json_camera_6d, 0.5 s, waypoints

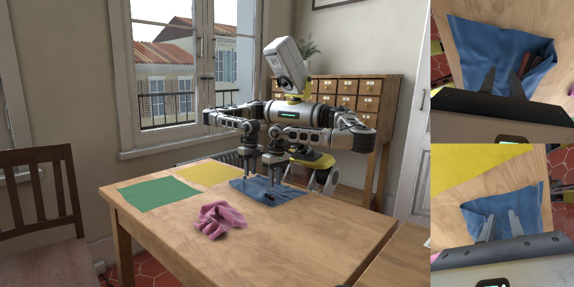R 158 130 1214, 0 97 24, 84 -14 53, 28. L 242 157 1091, 0 97 25, -84 14 -53, 28. Base. Camera 1210, -1 -97 -24
{"right": {"position": [0.158, 0.130, 1.214], "rotation": [-0.543, -0.203, 0.815, 0.840, -0.136, 0.525], "gripper": 0.028}, "left": {"position": [0.242, 0.157, 1.091], "rotation": [0.544, 0.204, -0.814, -0.839, 0.137, -0.526], "gripper": 0.028}, "base": [0.000, 0.000, 0.000]}

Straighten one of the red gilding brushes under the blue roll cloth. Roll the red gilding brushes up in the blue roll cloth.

{"right": {"position": [0.187, 0.106, 1.244], "rotation": [-0.543, -0.203, 0.815, 0.840, -0.139, 0.525], "gripper": 0.028}, "left": {"position": [0.306, 0.149, 1.066], "rotation": [0.544, 0.204, -0.814, -0.839, 0.138, -0.526], "gripper": 0.029}, "base": [0.000, 0.000, 0.000]}
